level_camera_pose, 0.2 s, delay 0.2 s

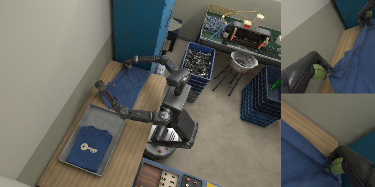R -24 1668 1385, -5 100 3, -90 -6 43, 1, tips 15 35 126, 21 53 126, 4 51 127, -13 47 121, -28 49 109. L -239 1570 1042, -7 98 16, 41 18 -90, 0, tips 14 -40 125, 22 -51 126, 3 -50 126, -13 -47 122, -28 -49 109. Base. Camera 2490, 8 84 53, 100 -9 0
R494917596495600503410494543001t500500500i500500500m500500500r500500500l500500500 L440892511493598516541518410000t500500500i500500500m500500500r500500500l500500500 B500500500

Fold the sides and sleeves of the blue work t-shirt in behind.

R494916596495600503410494543000t505541480i498480490m501486493 Lt505464481i496521490m501510494r500499500l500499500
